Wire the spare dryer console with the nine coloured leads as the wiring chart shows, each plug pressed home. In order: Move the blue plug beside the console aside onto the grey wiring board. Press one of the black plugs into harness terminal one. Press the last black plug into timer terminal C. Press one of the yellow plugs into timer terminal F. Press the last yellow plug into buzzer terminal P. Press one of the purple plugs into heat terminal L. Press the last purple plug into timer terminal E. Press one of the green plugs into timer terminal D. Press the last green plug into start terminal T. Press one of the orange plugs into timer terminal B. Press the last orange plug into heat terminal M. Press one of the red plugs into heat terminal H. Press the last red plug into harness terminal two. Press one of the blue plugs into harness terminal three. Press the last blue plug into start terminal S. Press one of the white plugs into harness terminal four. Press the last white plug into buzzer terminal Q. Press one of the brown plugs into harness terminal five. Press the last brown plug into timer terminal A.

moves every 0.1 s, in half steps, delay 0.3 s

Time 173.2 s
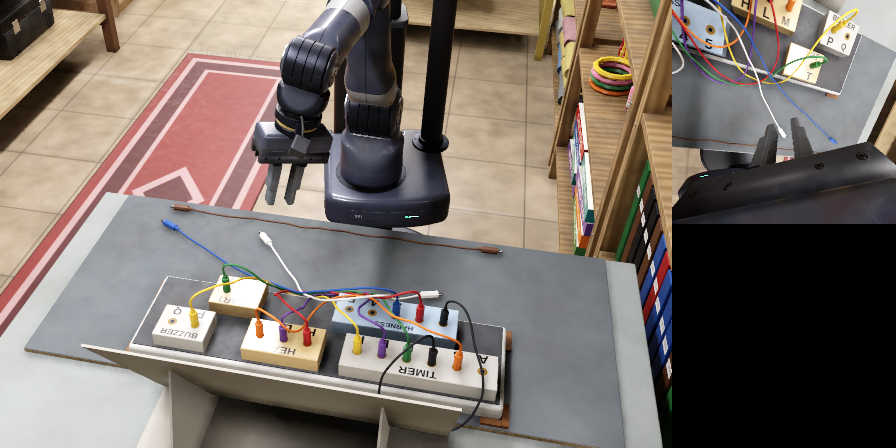C540 R473684484475597497413476457022e511629567

R396532552548474519500
R411556545544476518500
R427580540540476517500
R445594536534480515500
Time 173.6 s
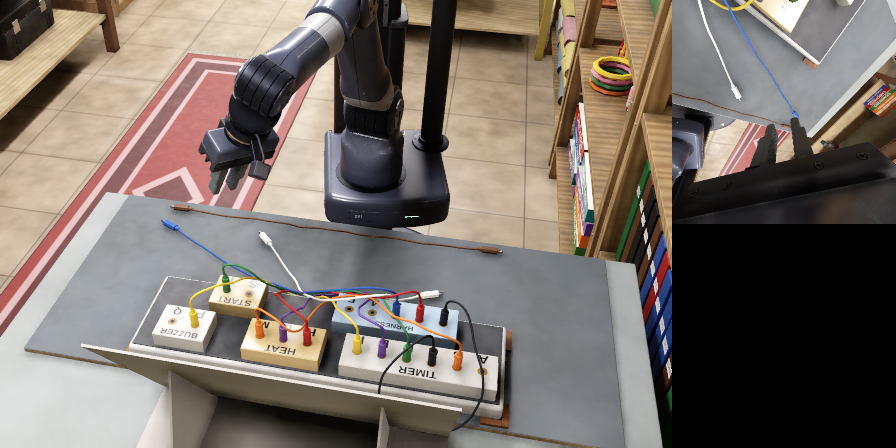C540 R450687495460588524427485433022e504634560

R457594530529484512500
R469574521521488508500
R481550516512490507500
R490524510506494505500
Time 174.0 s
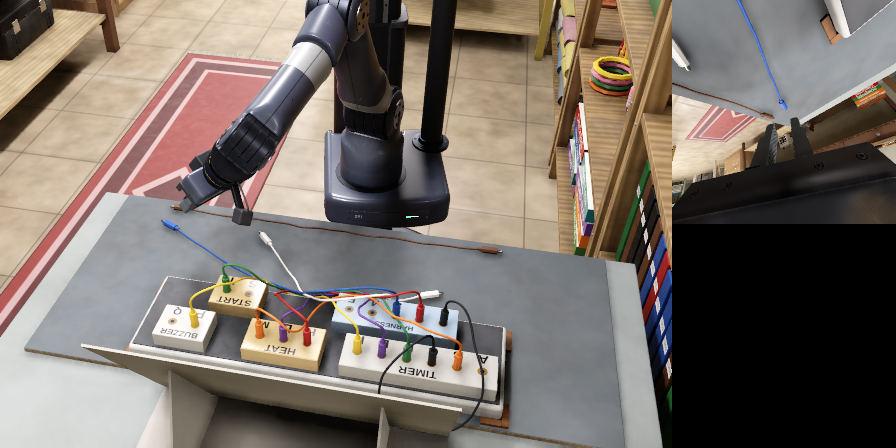C540 R437706503446575538439497421022e500638555

hold
R500500500
hold
hold
